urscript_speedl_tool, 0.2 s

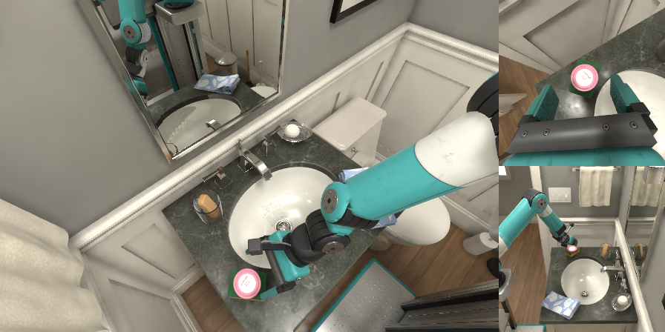R 4 576 111, -65 72 -23, -33 0 94, 86. Camera 1567, -3 82 57, 100 4 0

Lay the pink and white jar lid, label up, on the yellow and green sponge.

speedl(in_tool([0.028, 0.000, -0.159, -0.01, 0.11, 0.00]), a=5)
rq_move(21)
